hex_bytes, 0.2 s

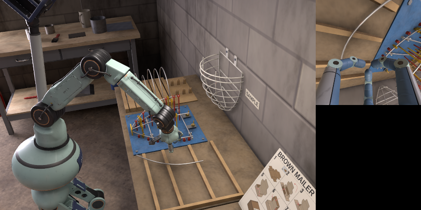R -1 960 1183, 10 92 39, 2 -39 92, 16, tips 0 -16 133, 14 8 133, -14 8 133. Base. Camera 1871, -4 53 85, 100 7 0

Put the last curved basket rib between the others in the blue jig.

7A85D786772D86A88AE3E800800800800800800800800800800800800
